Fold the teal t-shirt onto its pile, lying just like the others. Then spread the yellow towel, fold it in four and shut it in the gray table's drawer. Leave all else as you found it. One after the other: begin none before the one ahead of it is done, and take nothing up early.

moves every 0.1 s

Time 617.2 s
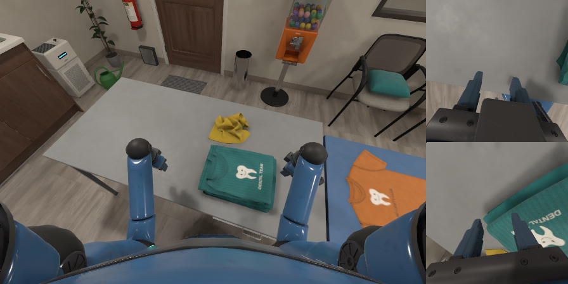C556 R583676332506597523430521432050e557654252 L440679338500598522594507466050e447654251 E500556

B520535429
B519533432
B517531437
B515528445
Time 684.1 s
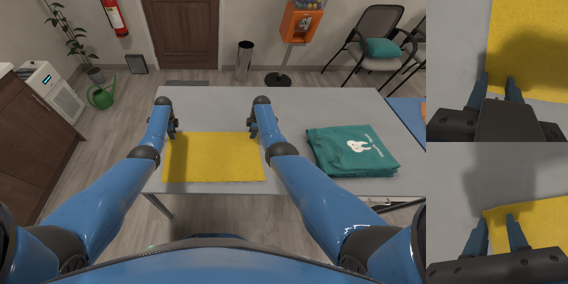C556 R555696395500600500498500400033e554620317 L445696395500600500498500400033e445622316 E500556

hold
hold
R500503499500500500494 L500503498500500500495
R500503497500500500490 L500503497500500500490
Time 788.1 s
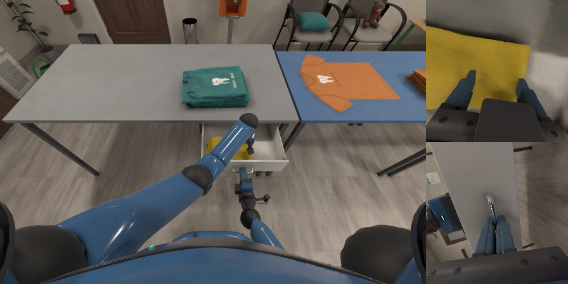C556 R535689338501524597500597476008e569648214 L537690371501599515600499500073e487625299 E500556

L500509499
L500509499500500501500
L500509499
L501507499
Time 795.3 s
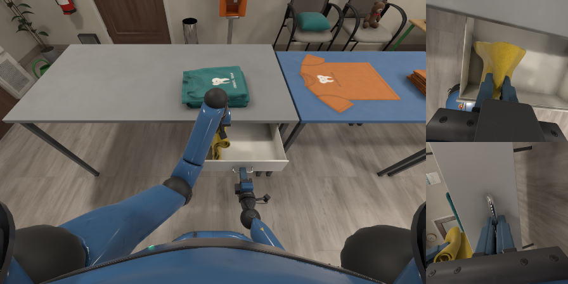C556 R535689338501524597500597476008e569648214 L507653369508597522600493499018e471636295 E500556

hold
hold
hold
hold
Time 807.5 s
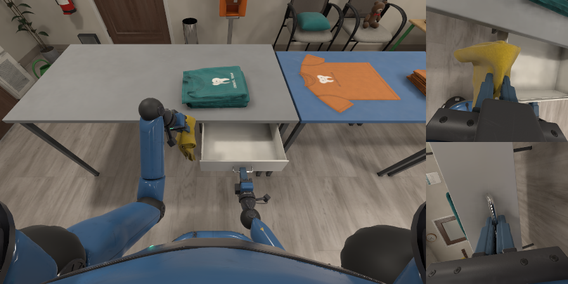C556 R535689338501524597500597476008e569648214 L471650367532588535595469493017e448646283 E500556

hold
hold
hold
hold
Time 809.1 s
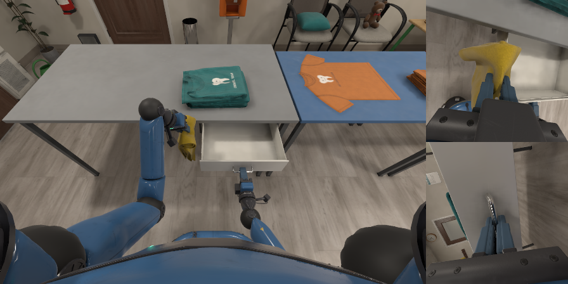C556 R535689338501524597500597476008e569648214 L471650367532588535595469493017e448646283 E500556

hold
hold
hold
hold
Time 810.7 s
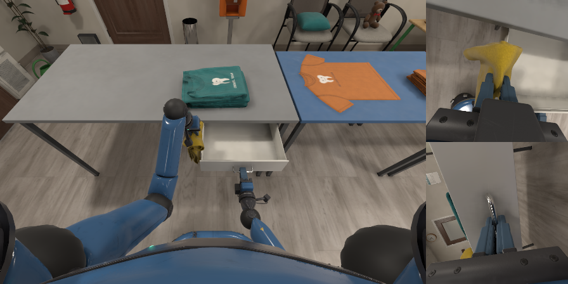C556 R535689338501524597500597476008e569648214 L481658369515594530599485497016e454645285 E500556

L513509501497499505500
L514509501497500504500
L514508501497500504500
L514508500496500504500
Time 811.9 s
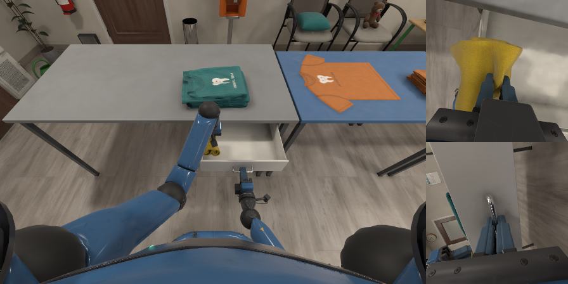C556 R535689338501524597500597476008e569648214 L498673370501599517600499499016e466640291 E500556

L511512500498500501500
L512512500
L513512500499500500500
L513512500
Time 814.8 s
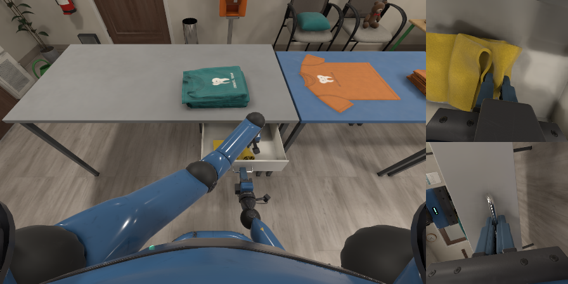C556 R535689338501524597500597476008e569648214 L542688371500599516600500500016e491621300 E500556

L499497499
L498494499
L497491499
L496488499
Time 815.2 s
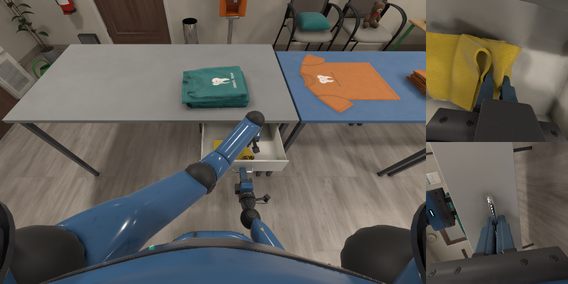C556 R535689338501524597500597476008e569648214 L541685370500599516600500499016e490622300 E500556

L495486499
L495486500
L494486500500500501500
L492486499
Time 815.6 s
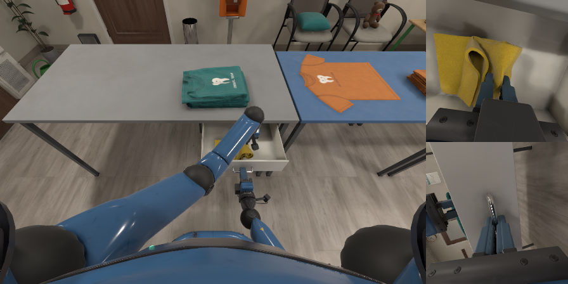C556 R535689338501524597500597476008e569648214 L538679370500599516600500499016e488624299 E500556

L490487499
L489488499
L489488499
L489488499
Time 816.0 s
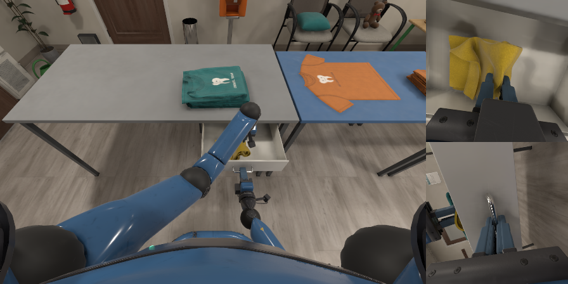C556 R535689338501524597500597476008e569648214 L534673370500599516600500499016e486626298 E500556

L489489500
L488491500
L488492499
L489493499
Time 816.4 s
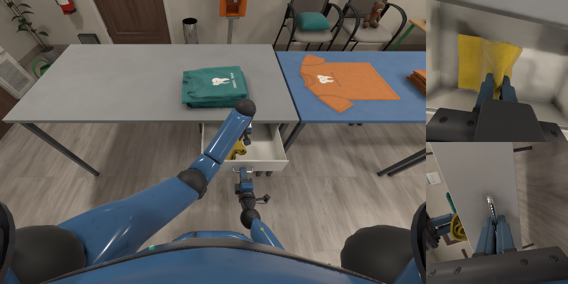C556 R535689338501524597500597476008e569648214 L528669370500599516600500499016e483628297 E500556

L492494500
L494496500
hold
L499499500
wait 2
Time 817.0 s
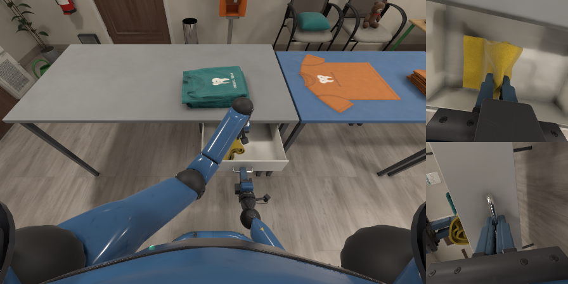C556 R535689338501524597500597476008e569648214 L526668370500599516600500499016e482629297 E500556

L500499499
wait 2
L499498500
Re502507498 Le501506501
Re502512496 Le502511502
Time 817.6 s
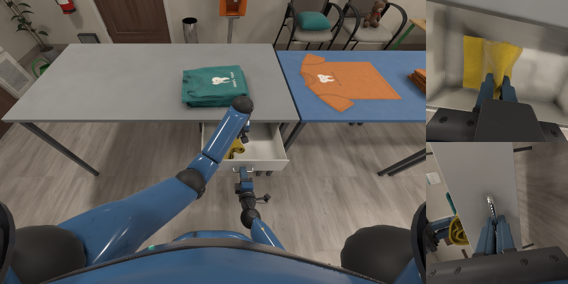C556 R535687338501524597500597476008e569647214 L526666370500599516600500499016e482628298 E500556

Re502514496 L500499499e502513503
Re502513496 Le502511503
Re502511497 L500499499e502510502
R500499500 L500500500e501506502
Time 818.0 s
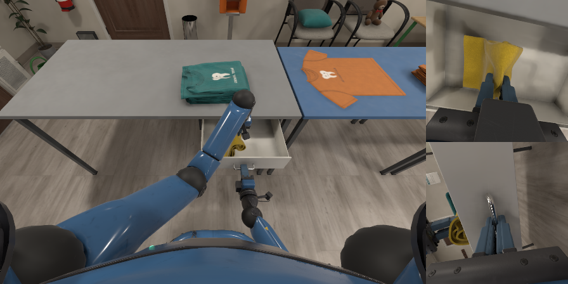C556 R535681338501524597500597476008e570646212 L526660370500599516600500499016e483627299 E500556

hold
hold
hold
L500500499
hold
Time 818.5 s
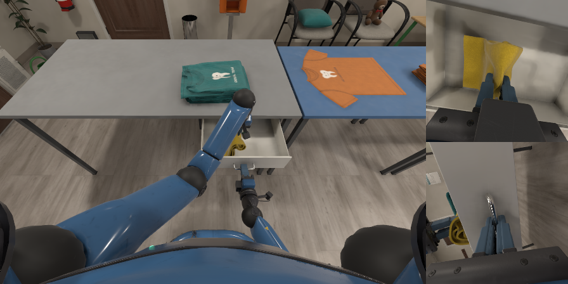C556 R535680339501524597500597476008e570647212 L526660370500599516600500499016e483627299 E500556

hold
L502501500
L504503500
L507505500
L510506499
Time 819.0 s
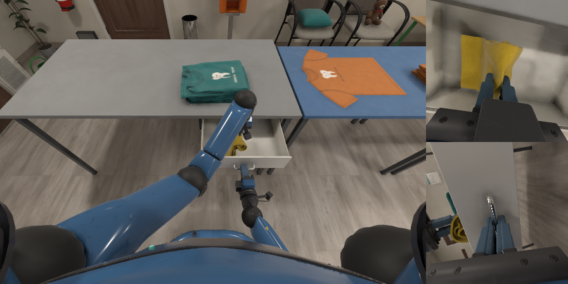C556 R535680338501524597500597476008e570647212 L528661370500599516600501499016e484627299 E500556

L512507499
L512508500
L512508500
L512508500
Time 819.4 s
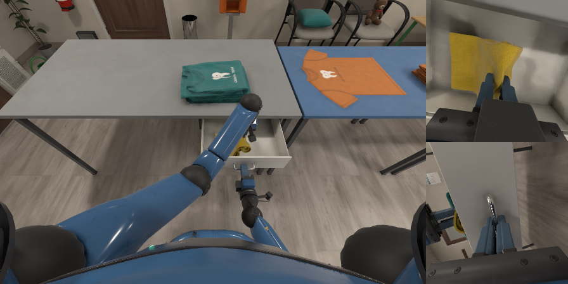C556 R535680339501524597500597476008e570647212 L533665370499599516600501499016e486625299 E500556

L511509500
L511510500
L511510500499500499500
L510510500
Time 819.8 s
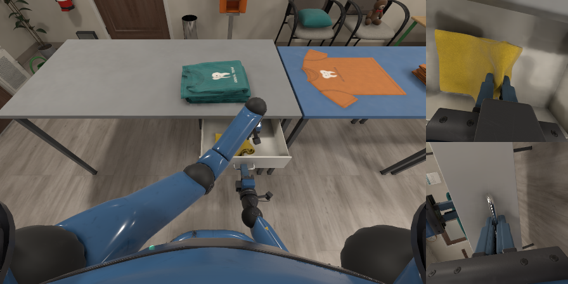C556 R535680339501524597500597476008e570647212 L539669370500599515600500499016e489623300 E500556

L510511500
L511511500
L510511500
L509511500
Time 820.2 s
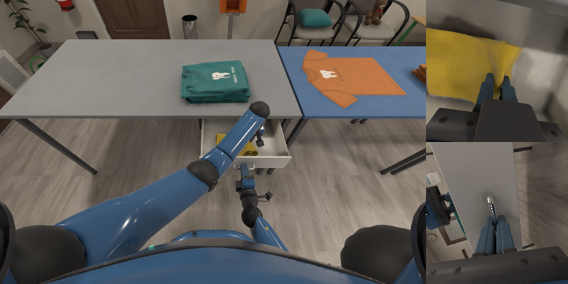C556 R535680339501524597500597476008e570647212 L543675370500599515600500499016e491620301 E500556

L509511500
L508512500
L504514500
L501513500
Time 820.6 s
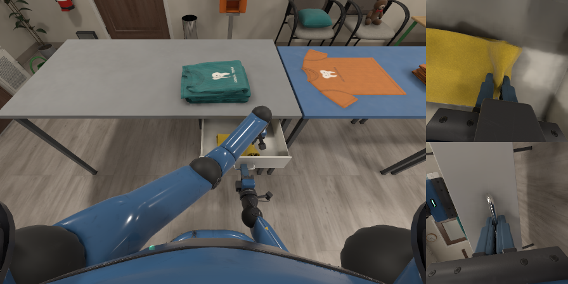C556 R535680339501524597500597476008e570647212 L546681370500599515600500499016e494617302 E500556

L498512500
L497511500
L497510500
L498507500
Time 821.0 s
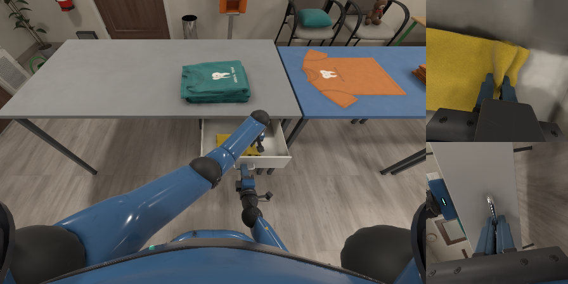C556 R535680339501524597500597476008e570647212 L546685371500599515600500499016e494617302 E500556

L498504499
hold
L499504499499500501500
hold
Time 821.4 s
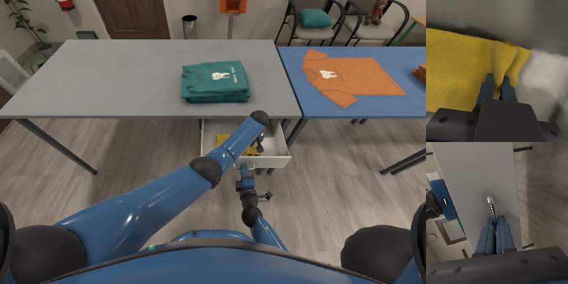C556 R535680339501524597500597476008e570647213 L546686371500599515600500500016e494616302 E500556

hold
L498503499500500500510
L499504499500500500504
hold
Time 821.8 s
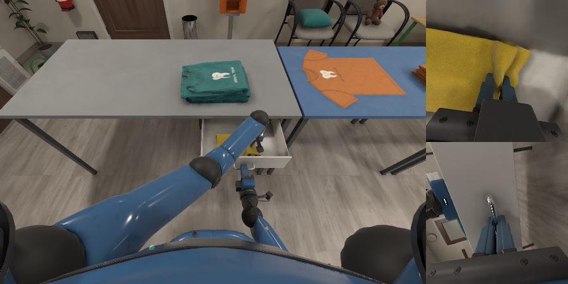C556 R535680339501524597500597476008e570647213 L546686371501599515600500499016e494617302 E500556

hold
hold
hold
L499502499499500500503
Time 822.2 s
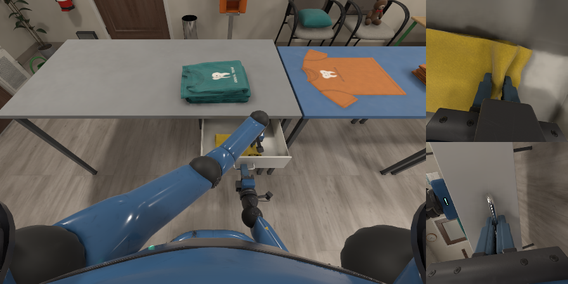C556 R535680339501524597500597476008e570647212 L546686371500599515600500499022e494616302 E500556

L500502499
L501502499500500500509
L502503499
L503503499500500501514
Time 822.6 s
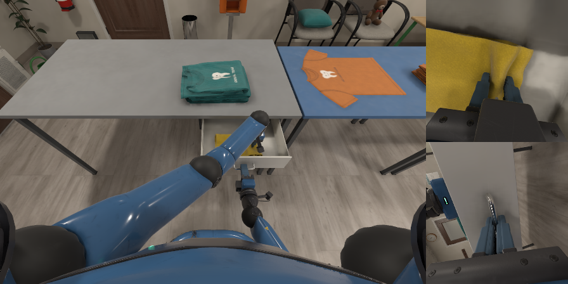C556 R535680339501524597500597476008e570647212 L546686371501599514600499499031e494616302 E500556

L503502500
L503501500500500500506
L503501499
L503502499500501500505
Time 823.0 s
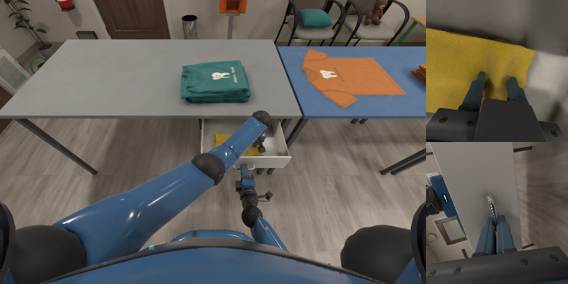C556 R535680339501524597500597476008e570647212 L547687371500599514600500500042e495614303 E500556

L503502499
L503501499500500500506
L504501499
L503502499500500500506
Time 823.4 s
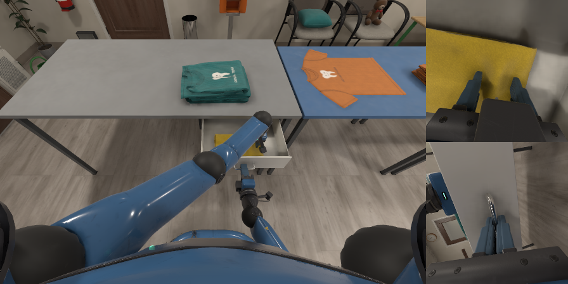C556 R535680339501524597500597476008e570647212 L549687371500599514600500499052e497612304 E500556

L503502499
L503502499499500500506
L504501499
L503501500500500500505
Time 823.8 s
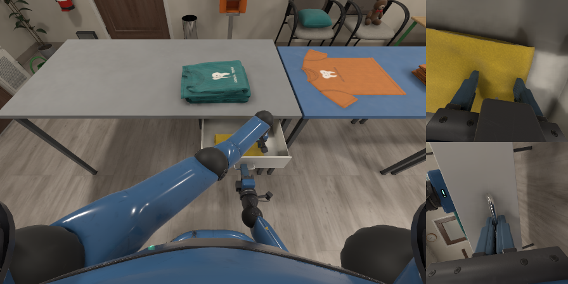C556 R535680339501524597500597476008e570647212 L550687371500599514600500499064e498608305 E500556

L503502500
L503501499500500500506
L503501499
L502502500
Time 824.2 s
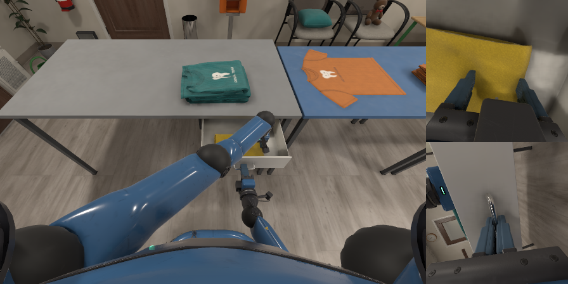C556 R535680339501524597500597476008e570647212 L551687371500599514600500499074e500605306 E500556

L503501500
L503501499
hold
hold
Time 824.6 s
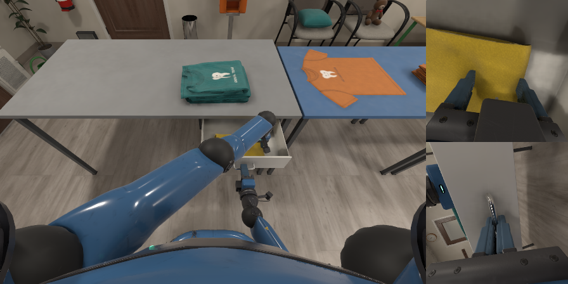C556 R535680339501524597500597476008e570647212 L552687370500599514600501499074e502601307 E500556

hold
L501497500
L500491500
L500485499
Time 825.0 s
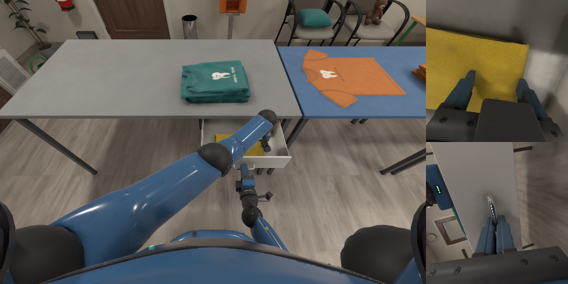C556 R535680339501524597500597476008e570647212 L552684370500599514600500499074e500605306 E500556

L498481499
L493479498500500499500
L486480497500500498503
L482481496500500498500
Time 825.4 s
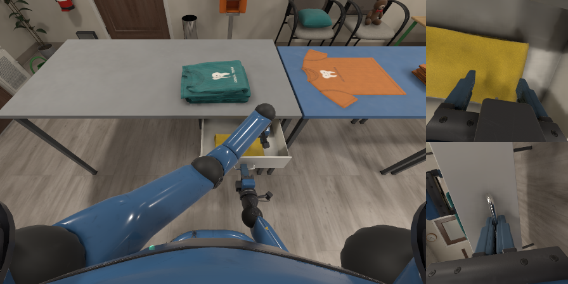C556 R535680339501524597500597476008e570647212 L548675369502599514600498499074e495616302 E500556

L481481496500500498505
L482481496501500498500
L482482496501500498500
L481484496500501498500
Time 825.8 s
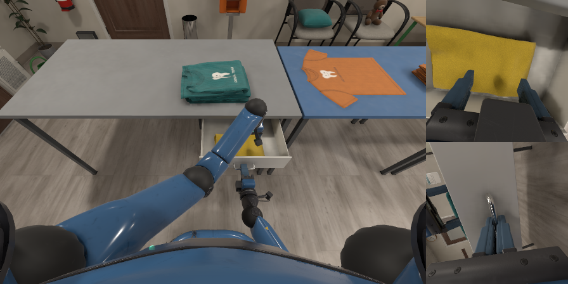C556 R535680339500524597500597476008e570647212 L540667368506599515600495499079e488625298 E500556

L479486496500501497500
L477488495500500496500
L477490495500500496504
L477490495500500496500
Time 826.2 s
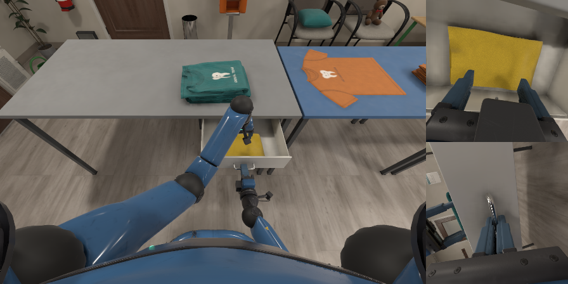C556 R535680339500524597500597476008e570647212 L530662366512598516599488498081e481631295 E500556

L477490495500500496500
L477490496500500495500
L478490496500500495500
L480490496500501496500
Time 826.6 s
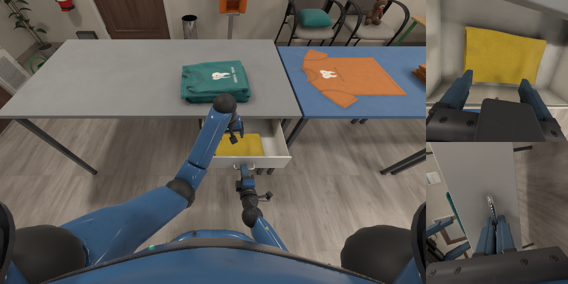C556 R535680339500524597500597476008e570647212 L520657364519597516598481498083e473636293 E500556

L482491496500501497500
L485494497500500498500
L490496498500500498500
L495498499
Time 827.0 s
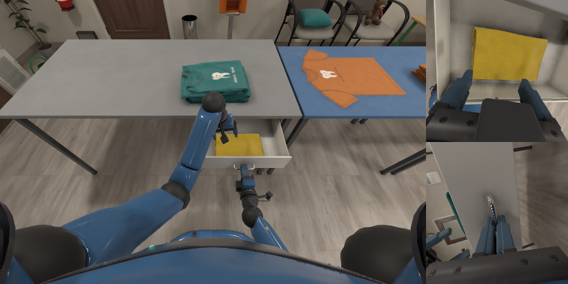C556 R535680339500524597500597476008e570647212 L514655363523596516597477497083e469638292 E500556

hold
hold
R500499501 L497499499500500500503
R500499504 L493498498501500500500
R500499507 L490497497502499500500
